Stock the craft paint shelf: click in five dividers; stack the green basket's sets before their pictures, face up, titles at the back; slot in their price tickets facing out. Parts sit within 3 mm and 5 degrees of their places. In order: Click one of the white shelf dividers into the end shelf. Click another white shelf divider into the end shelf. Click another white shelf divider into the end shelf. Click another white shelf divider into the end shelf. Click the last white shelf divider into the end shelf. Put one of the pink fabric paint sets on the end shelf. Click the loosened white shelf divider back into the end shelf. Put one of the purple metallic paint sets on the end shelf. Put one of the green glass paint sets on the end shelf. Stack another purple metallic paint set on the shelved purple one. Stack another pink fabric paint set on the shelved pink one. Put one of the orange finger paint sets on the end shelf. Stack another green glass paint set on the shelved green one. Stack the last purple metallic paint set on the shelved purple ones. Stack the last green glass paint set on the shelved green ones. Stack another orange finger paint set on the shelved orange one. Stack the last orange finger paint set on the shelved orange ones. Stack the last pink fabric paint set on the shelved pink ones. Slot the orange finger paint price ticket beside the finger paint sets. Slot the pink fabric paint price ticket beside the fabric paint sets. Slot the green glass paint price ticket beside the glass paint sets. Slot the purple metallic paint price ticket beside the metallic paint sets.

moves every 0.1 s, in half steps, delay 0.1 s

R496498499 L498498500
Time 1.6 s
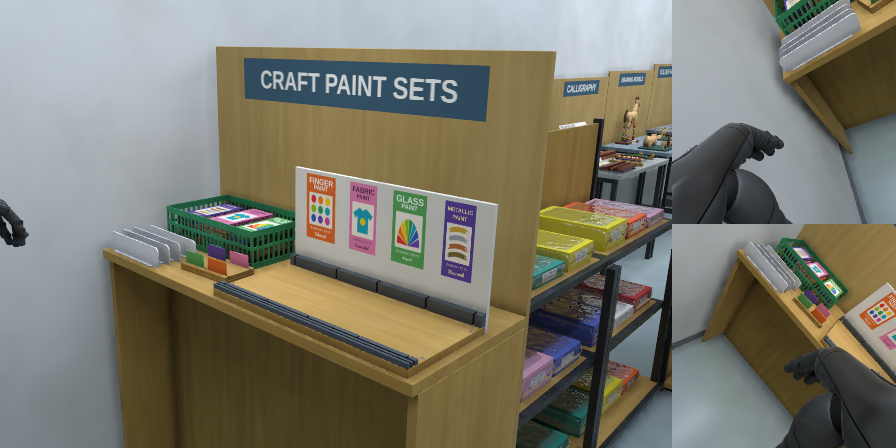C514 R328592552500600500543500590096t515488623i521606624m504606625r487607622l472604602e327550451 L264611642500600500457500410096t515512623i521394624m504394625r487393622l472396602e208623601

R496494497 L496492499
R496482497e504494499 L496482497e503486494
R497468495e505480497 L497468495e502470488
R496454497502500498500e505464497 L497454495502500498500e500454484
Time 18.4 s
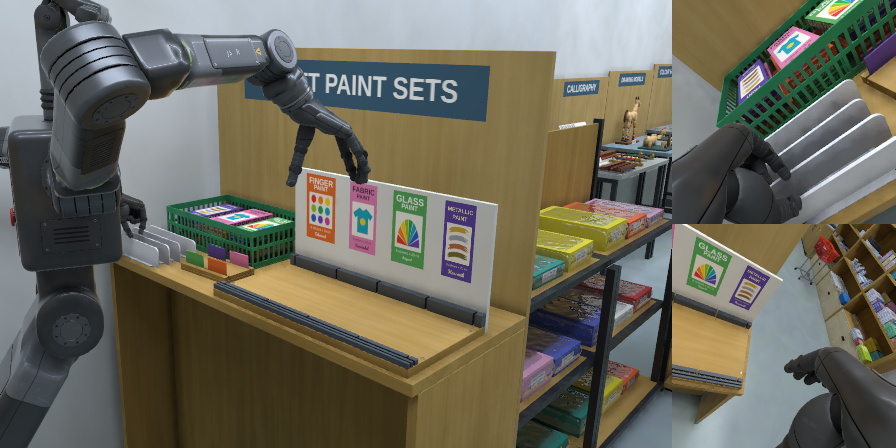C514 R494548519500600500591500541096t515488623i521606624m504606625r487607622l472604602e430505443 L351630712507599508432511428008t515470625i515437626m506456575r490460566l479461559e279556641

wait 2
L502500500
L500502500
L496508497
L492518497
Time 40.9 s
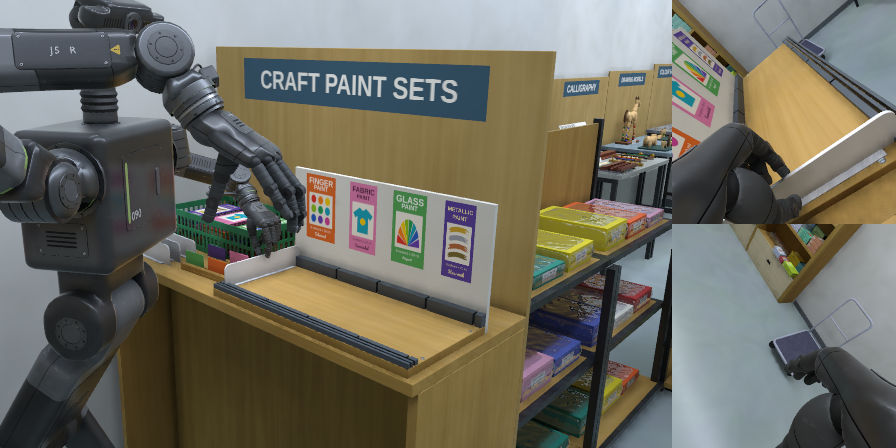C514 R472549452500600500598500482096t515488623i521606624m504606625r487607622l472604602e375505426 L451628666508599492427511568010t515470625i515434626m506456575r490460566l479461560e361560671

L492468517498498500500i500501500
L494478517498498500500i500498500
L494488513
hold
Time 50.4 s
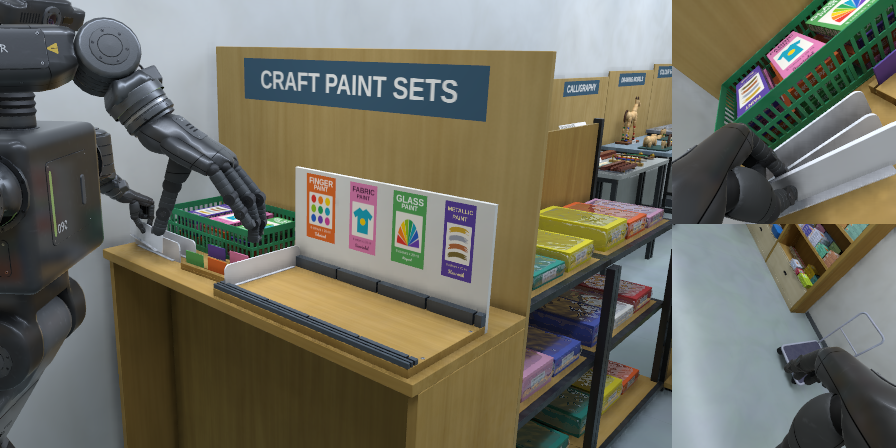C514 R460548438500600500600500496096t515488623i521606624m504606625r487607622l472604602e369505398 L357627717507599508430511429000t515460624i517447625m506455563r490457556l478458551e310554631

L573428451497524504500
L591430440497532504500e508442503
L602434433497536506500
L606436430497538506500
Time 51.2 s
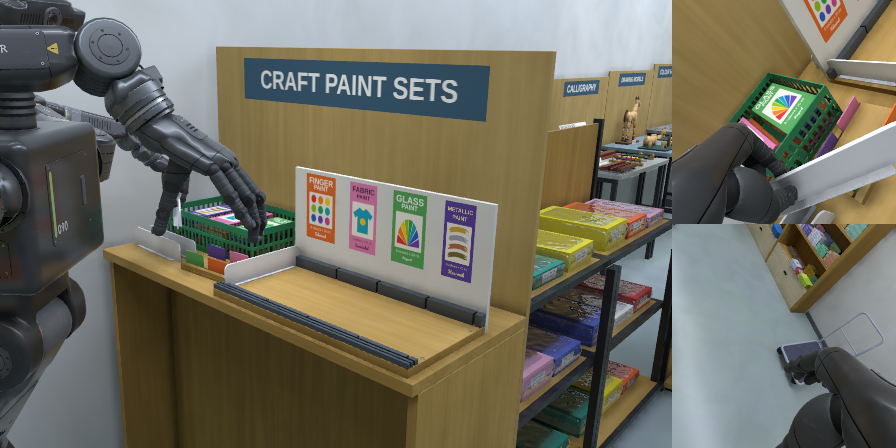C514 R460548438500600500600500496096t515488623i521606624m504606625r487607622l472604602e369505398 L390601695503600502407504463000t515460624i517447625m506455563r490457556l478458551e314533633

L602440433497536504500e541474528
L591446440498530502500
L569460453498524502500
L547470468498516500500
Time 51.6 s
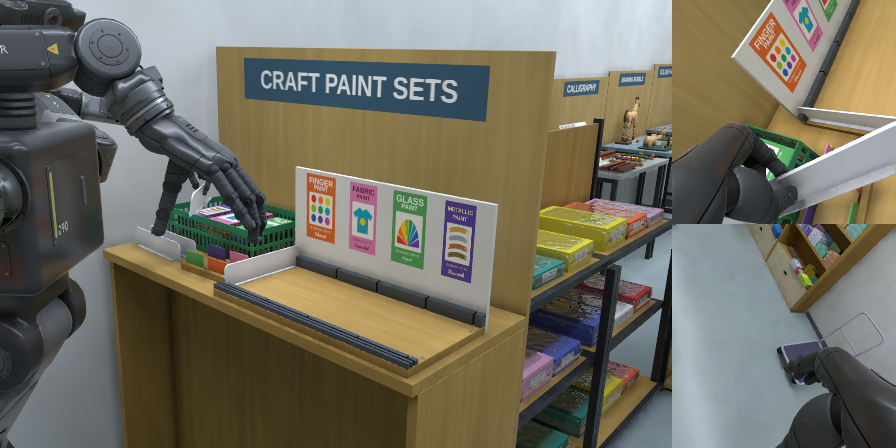C514 R460549438500600500600500496096t515488623i521606624m504606625r487607622l472604602e369505398 L409590682501600501401501487000t515460624i517447625m506455563r490457556l478458551e322527639

L526484483498510500500
L511492491t506479491
hold
hold
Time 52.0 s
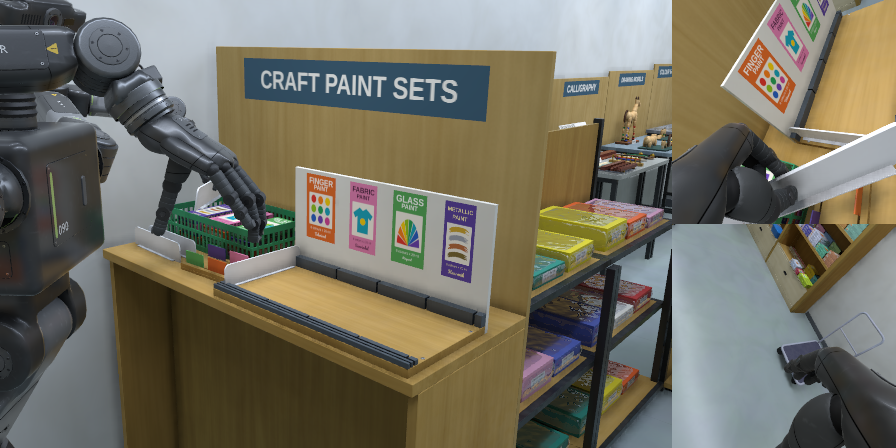C514 R460548438500600500600500496096t515488623i521606624m504606625r487607622l472604602e368505398 L416586677500600500400500495000t515460624i517447625m506455563r490457556l478458551e325527641

hold
B501502504
B503507514
B505514530
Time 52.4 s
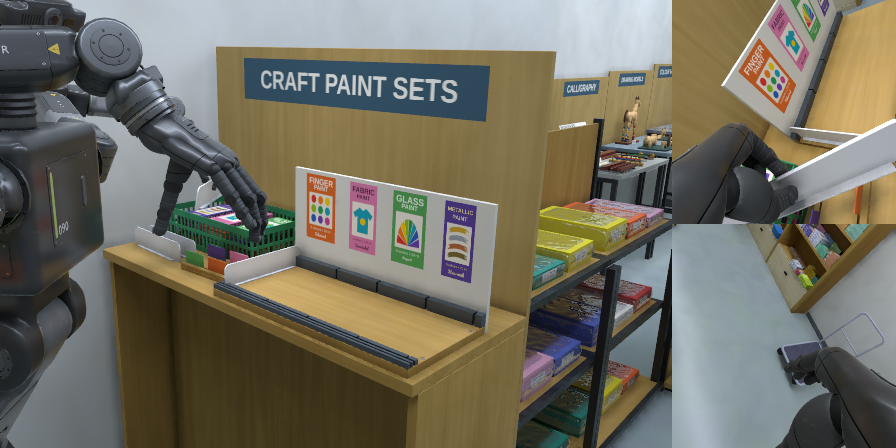C514 R461549439500600500600500497096t515488623i521606624m504606625r487607622l472604602e369505398 L415586678501600500400501494000t515460624i517447625m506455563r490457556l478458551e325527641

B508522545
B510529557
B512533565
B512535570
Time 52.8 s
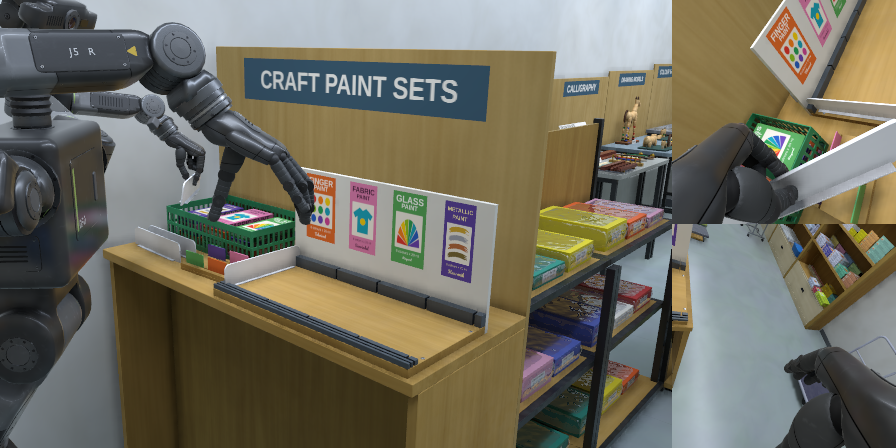C514 R476549463500600500599500511096t515488623i521606624m504606625r487607622l472604602e388505408 L396586693501600500402501480000t515460624i517447625m506455563r490457556l478458551e314527644

L500498502 B512535570
B511533567
B511530561
B509525551
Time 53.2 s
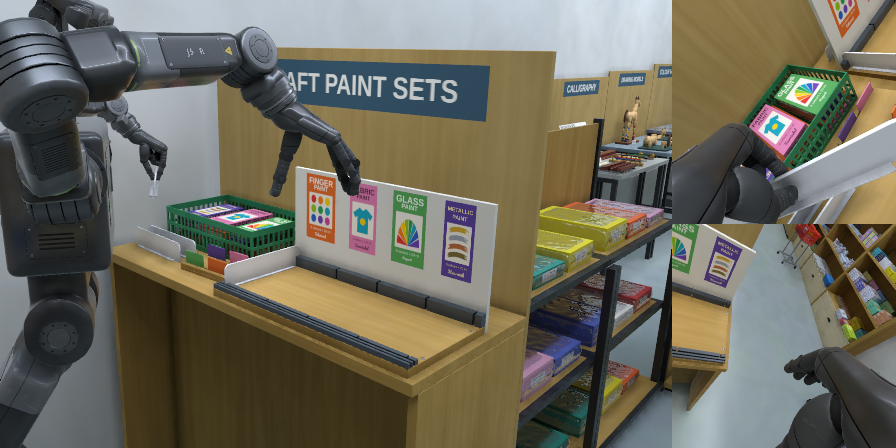C514 R491548502500600500595500532096t515488623i521606624m504606625r487607622l472604602e416505430 L365586711501600500408501460000t515460624i517447625m506455563r490457556l478458551e295527645

B507518538
B504511523
hold
hold
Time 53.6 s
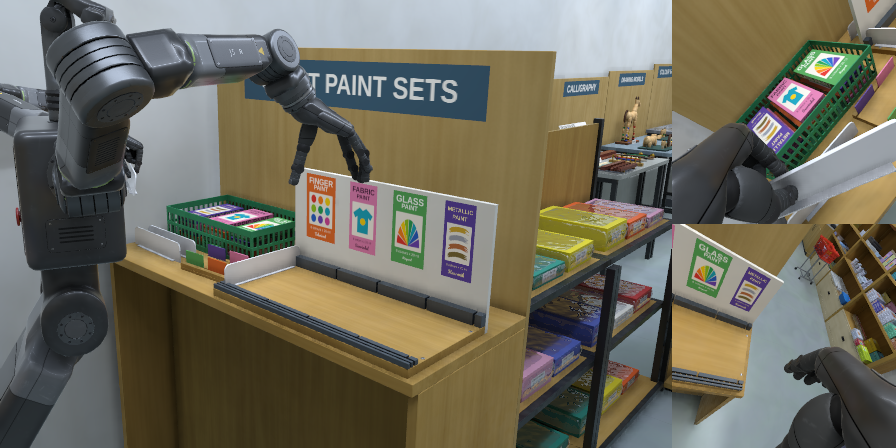C514 R495548522500600500591500541096t515488623i521606624m504606625r487607622l472604602e430505444 L349586717501600500413501451000t515460624i517447625m506455563r490457556l478458551e284527643

hold
hold
hold
R503500505 L515504496500504500500
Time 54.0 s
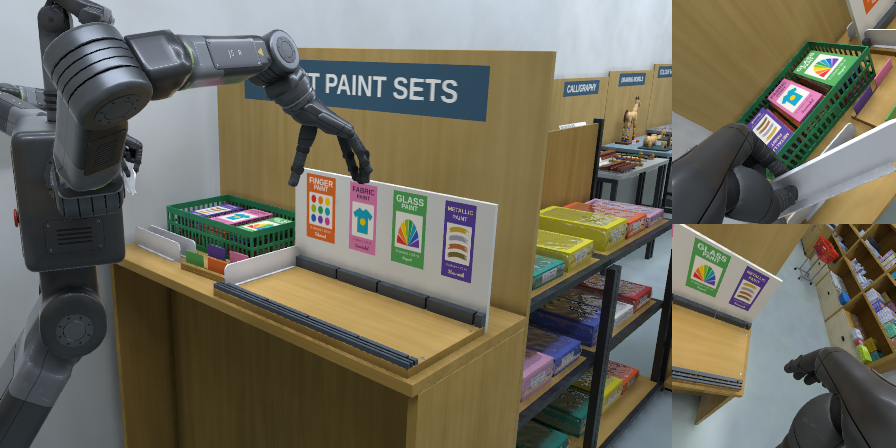C514 R495549520500600500591500541096t515488623i521606624m504606625r487607622l472604602e430505444 L349586715501600500413501451000t515460624i517447625m506455563r490457556l478458551e284527643

L528504484500508500500
L553508463502514502500
L576514446502520502500
L600520431502528502500
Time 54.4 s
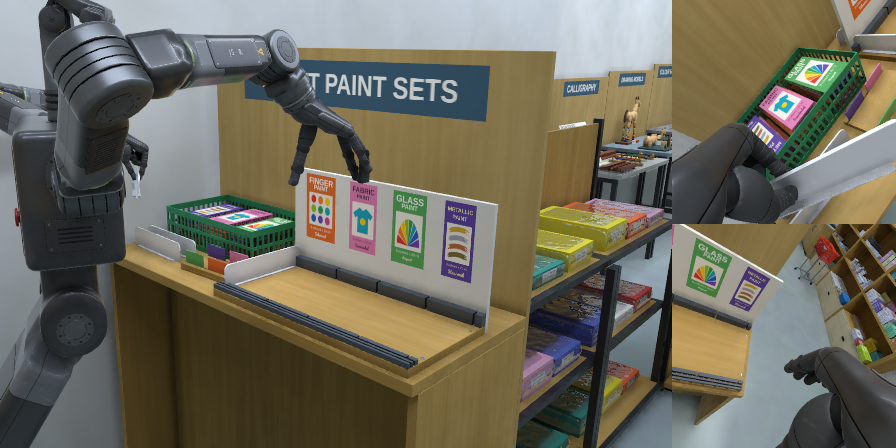C514 R495548521500600500591500541096t515488623i521606624m504606625r487607622l472604602e430505445 L356588711500600500410500457000t515460624i517447625m506455563r490457556l478458551e285527644

L613524425502532502500
L620526421502534502500
L618526421502534502500
L618524419502536502500
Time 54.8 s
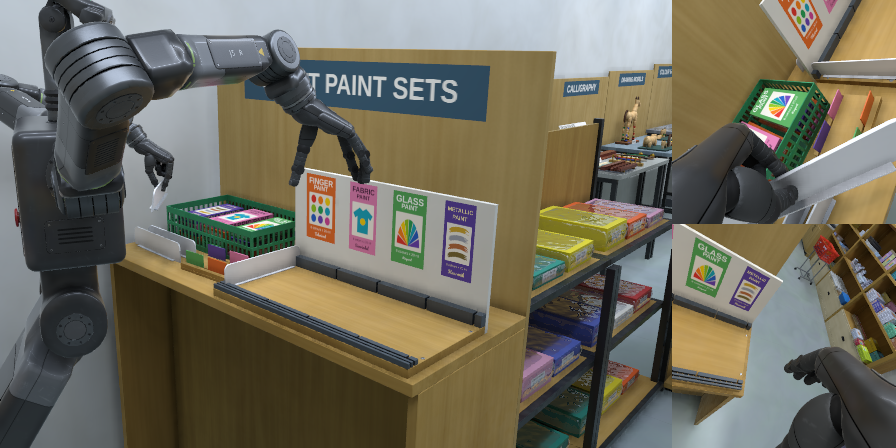C514 R495549521500600500591500541096t515488623i521606624m504606625r487607622l472604602e430505445 L378593696499600502402499478000t515460624i517447625m506455563r490457556l478458551e290526652

L619526415502540502500
L616526417504542501500
L617526415504544501500
L616524417504544501500
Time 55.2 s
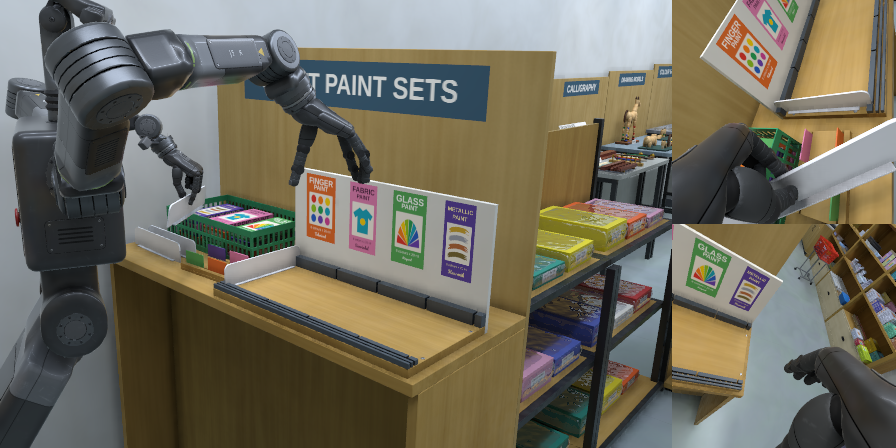C514 R495549520500600500591500541096t515488623i521606624m504606625r487607622l472604602e430505444 L401598680498600505400498506000t515460624i517447625m506455563r490457556l478458551e302530668

L616524417504544501500
L618526417504542501500
L618528419504540501500
L621528424502532500500
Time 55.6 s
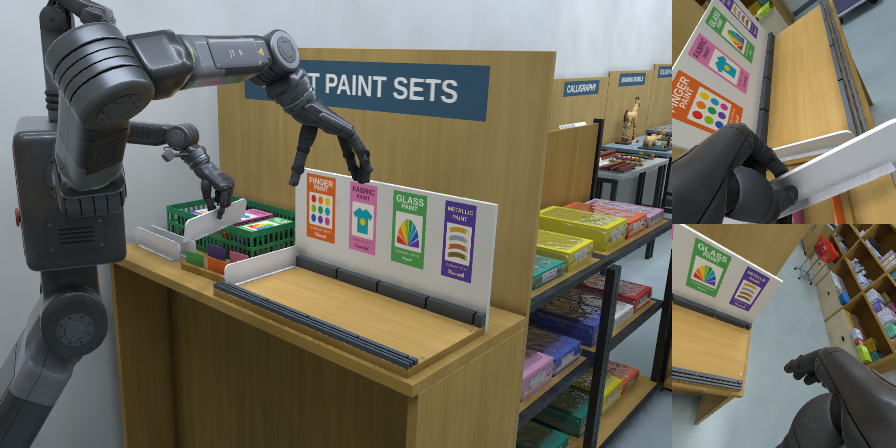C514 R495549521500600500591500541096t515488623i521606624m504606625r487607622l472604602e430505444 L424604664498600508406496535000t515460624i517447625m506455563r490457556l478458551e323549684

L623530428502524498500e650602512
L626532432502516498500e652586494
L626534436502510498500e646568481
L627536439500506500500e641556469
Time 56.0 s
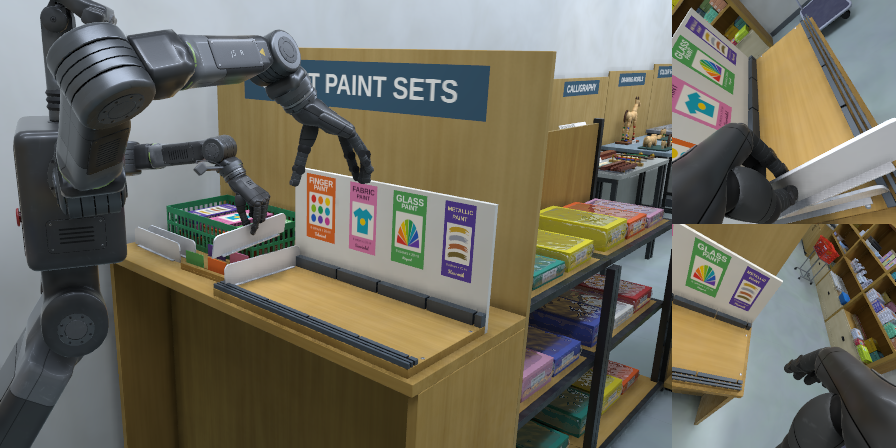C514 R495549521500600500591500541096t515488623i521606624m504606625r487607622l472604602e430505444 L448610650500600509413495549000t515460624i517447625m506455563r490457556l478458551e353571687

L623536442500504500500
L614538445500504498500
L597540453500504498500
L571540467
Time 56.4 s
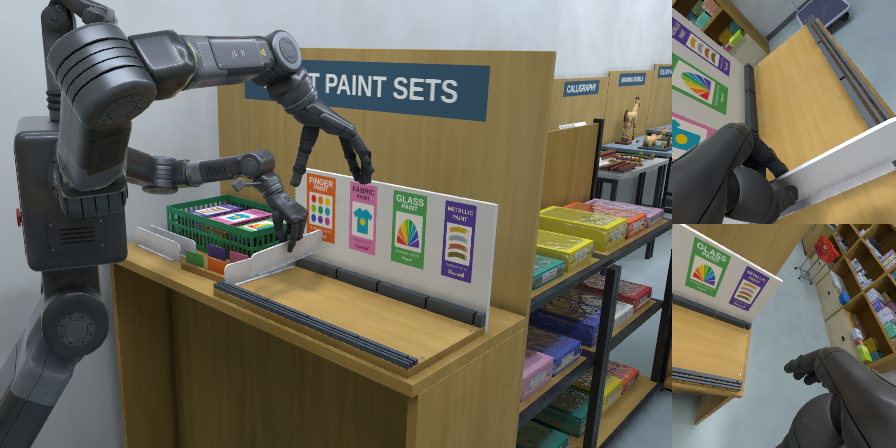C514 R496549520500600500591500541096t515488623i521606624m504606625r487607622l472604602e430505444 L472618639499600509414495552000t515460624i517447625m506455563r490457556l478458551e380580680

L545538480
L519530493
L504520499
hold
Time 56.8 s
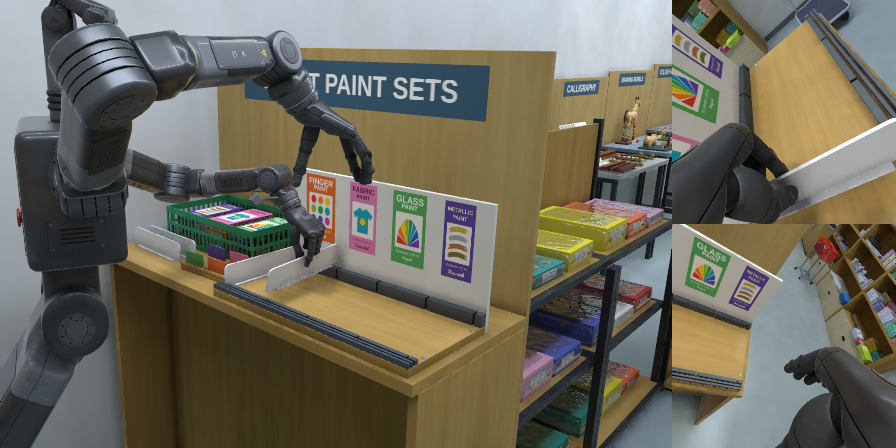C514 R496549520500600500591500541096t515488623i521606624m504606625r487607622l472604602e430505444 L481625635500600509415495552000t515460624i517447625m506455563r490457556l478458551e390584673

L498502502
hold
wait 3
L496498501
L494498501
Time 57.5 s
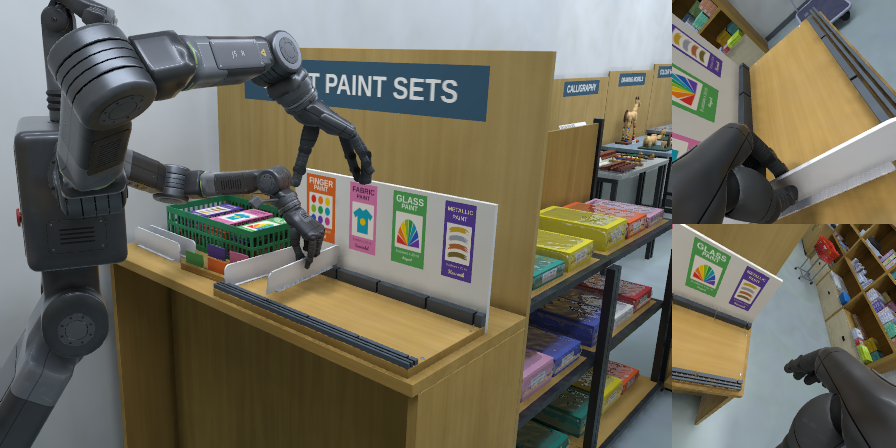C514 R496549520500600500591500541096t515488623i521606624m504606625r487607622l472604602e430505444 L481626635500600509415495552000t515460624i517447625m506455563r490457556l478458551e390585673

L494498501t507479491i504522489
hold
hold
hold
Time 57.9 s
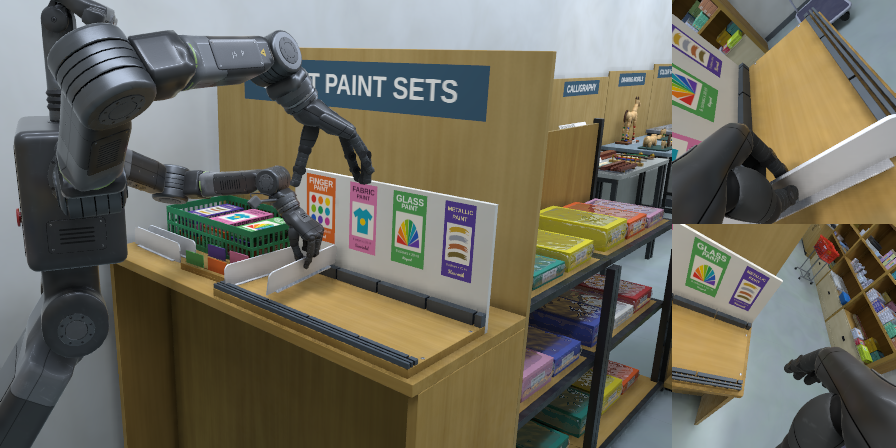C514 R496549520500600500591500541096t515488623i521606624m504606625r487607622l472604602e430505444 L480626635500600509415495552000t516460624i516447625m506455563r490457556l478458551e389585673

L498500500500504500500
L500502500500508502500t503478491i504521490
L502504498500510502500
L502504498500510502500
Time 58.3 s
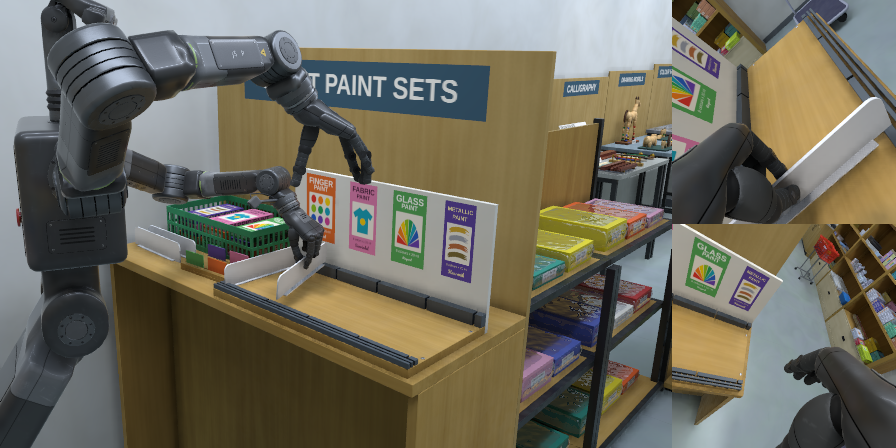C514 R496549520500600500591500541096t515488623i521606624m504606625r487607622l472604602e430505444 L480626635500600509416495554000t518460624i517447625m506455563r490457556l478458551e389585673

L500506500499508504500
L500504502497504504500
L502502500495502503500
L504500501496504501500
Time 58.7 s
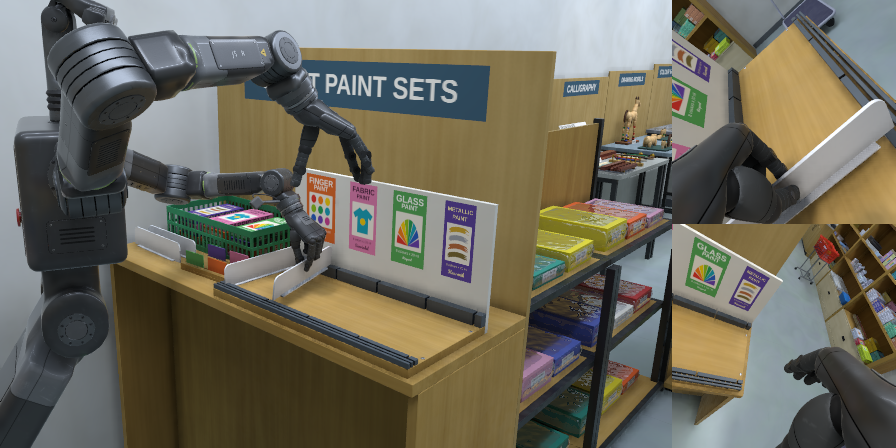C514 R496549520500600500591500541096t515488623i521606624m504606625r487607622l472604602e430505444 L481628635498600509419493559000t517460624i517447625m506455563r490457556l478458551e391585672

L502498498498506502500
L502498498
L503498496498504502500
L505498497498504502500
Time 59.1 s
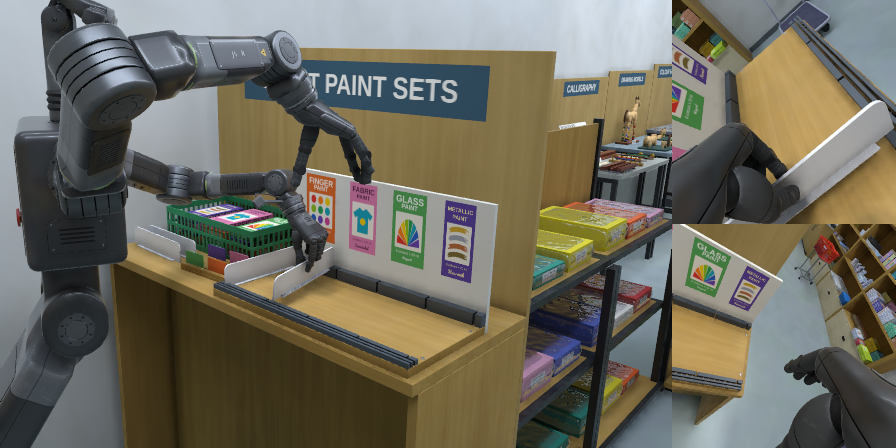C514 R496549520500600500591500541096t515488623i521606624m504606625r487607622l472604602e430505444 L482628634497600507421493561000t517460624i517447625m506455563r490457556l478458551e392585672

L504496499498506500500
L502498500496506497500
L495500503491504495500
L491504507487500492500
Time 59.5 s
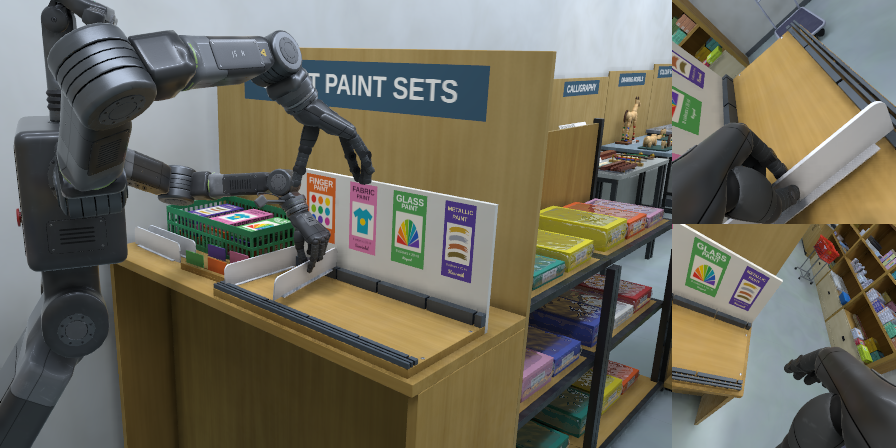C514 R496549520500600500591500541096t515488623i521606624m504606625r487607622l472604602e430505444 L483628634497600505423494564000t517460624i517447625m506455563r490457556l478458551e394585671

L490506511485498490500
L490506511487498488500t502478491
L490508513489496490500
L492512513491496493500
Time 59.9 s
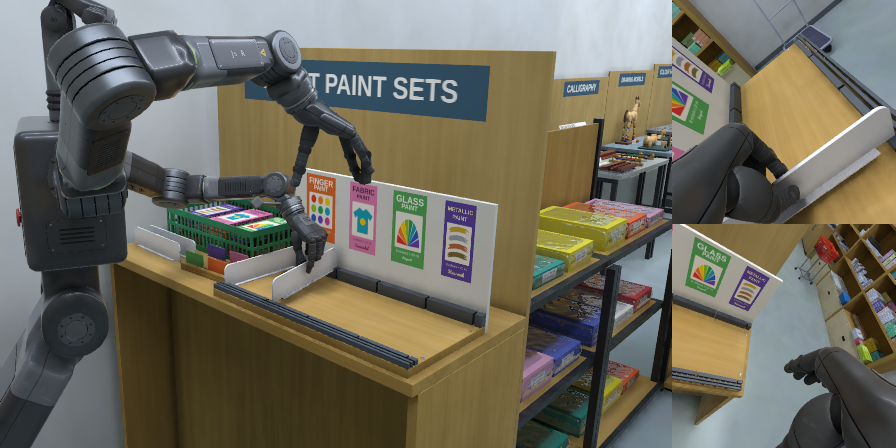C514 R496549520500600500591500541096t515488623i521606624m504606625r487607622l472604602e430505444 L482629634504600496423505564000t517460624i517447625m506455563r490457556l478458551e389588672

L494516511493498495500
L494520511493498495500
L502500502500500500500
L502498500
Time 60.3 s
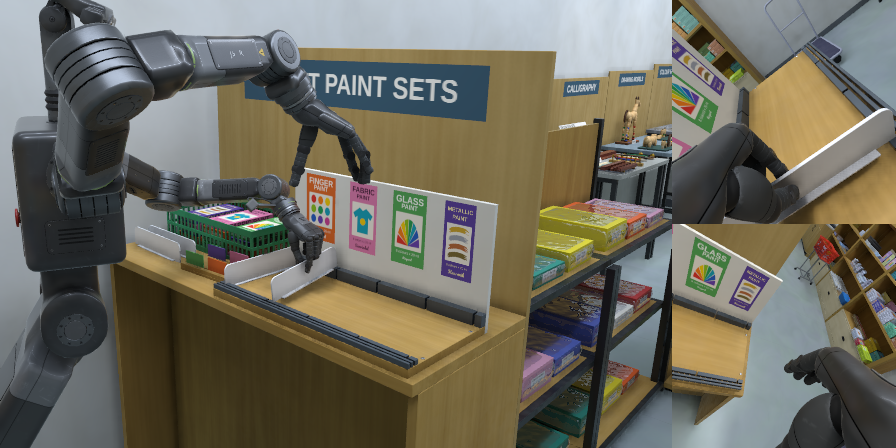C514 R495549520500600500591500541096t515488623i521606624m504606625r487607622l472604602e430505444 L481629635509599490422513562000t517460624i517447625m506455563r490457556l478458551e384590673

hold
hold
hold
hold
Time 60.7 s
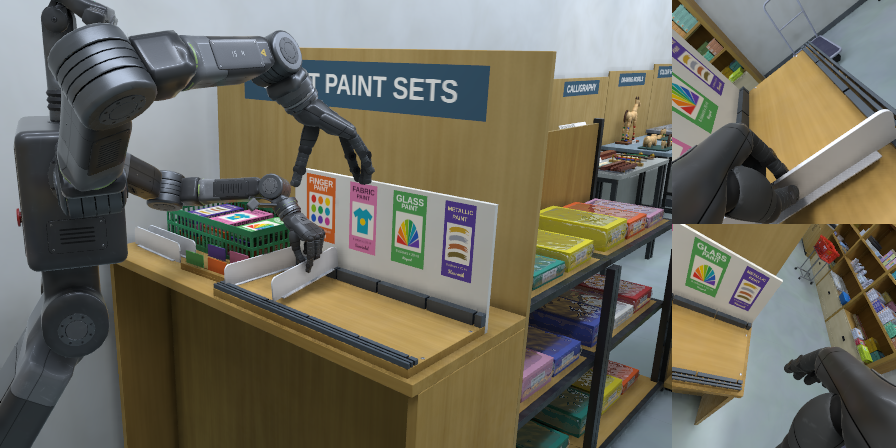C514 R496549520500600500591500541096t515488623i521606624m504606625r487607622l472604602e430505444 L482629635508599492423511562000t516460624i517447625m506455563r490457556l478458551e385589673

L498496500502500502500
L498492500
L497486495507498505500
L495480495513496506500
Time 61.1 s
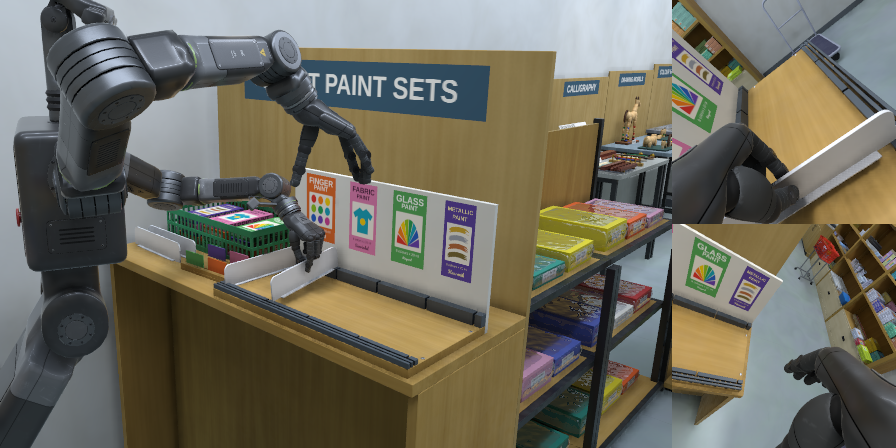C514 R496549520500600500591500541096t515488623i521606624m504606625r487607622l472604602e430505444 L481628635507599493422510562000t516460624i517447625m506455563r490457556l478458551e386589673

L495478493519494509500
L497484494521492511500
L499488494519494509500
L499492496513496506500
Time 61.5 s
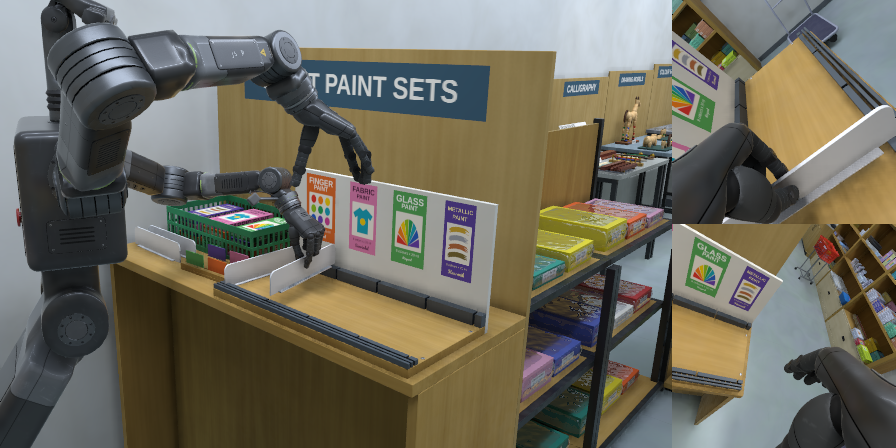C514 R496549520500600500591500541096t515488623i521606624m504606625r487607622l472604602e430505444 L481625635501600504420499560000t516460624i517447625m506455563r490457556l478458551e389586673

hold
L498496502
hold
hold
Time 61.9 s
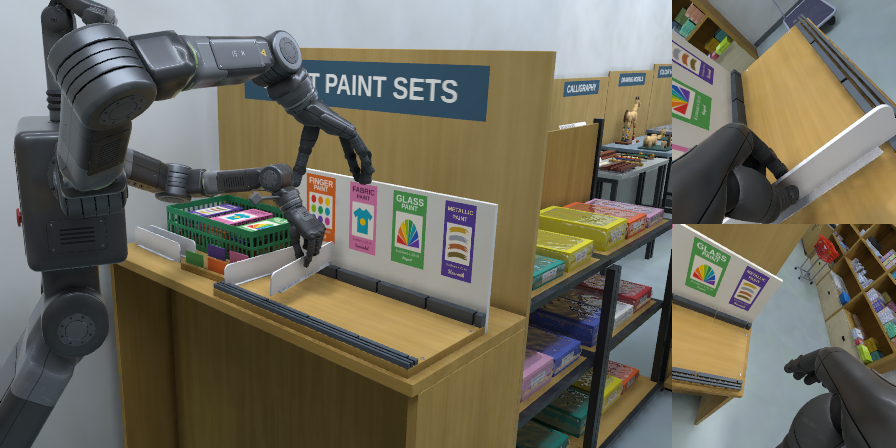C514 R496549520500600500591500541096t515488623i521606624m504606625r487607622l472604602e430505444 L480625634498599510419493558000t516460624i517447625m506455563r490457556l478458551e391584673

hold
L500500500500502502500
L500506500501508504500
L500510500503512508500
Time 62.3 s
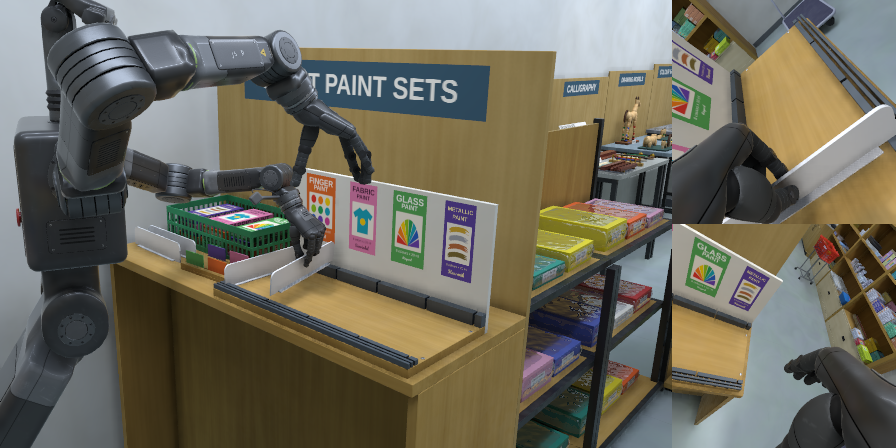C514 R496549520500600500591500541096t515488623i521606624m504606625r487607622l472604602e430505444 L481625634498599510419492559000t516460624i517447625m506455563r490457556l478458551e391584673

L500510500503514508500
L502510500503514510500t502479491i504522489
L502510502503512508500
L502508502501508508500
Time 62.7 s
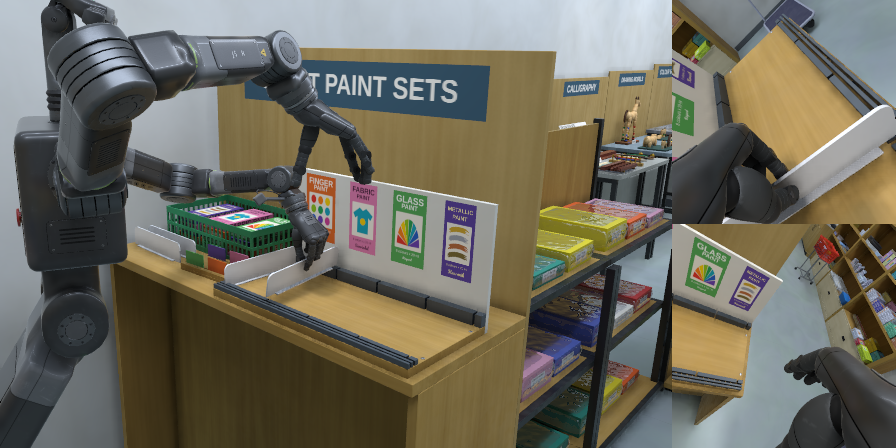C514 R496549520500600500591500541096t515488623i521606624m504606625r487607622l472604602e430505444 L481627634492599513426486566000t516460624i517447625m506455563r490457556l478458551e395584671

L502504502497504506500
L500502502495502503500
L502500500498502502500
L502498498498504502500
